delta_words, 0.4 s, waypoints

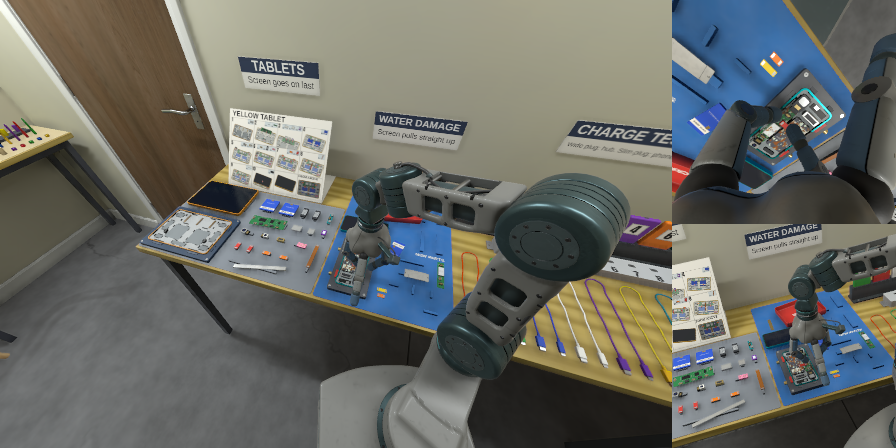R 80 568 396, 0 100 -1, -96 1 29, 15, tips 0 -17 157, 124 0 138, 0 17 157, -124 0 138. Base. Camera 633, 0 72 70, 100 0 0

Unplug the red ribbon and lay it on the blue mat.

R left 18 down 21 away 26 tipaway 0t500499501i500500499m500500501r500500500 B500500500
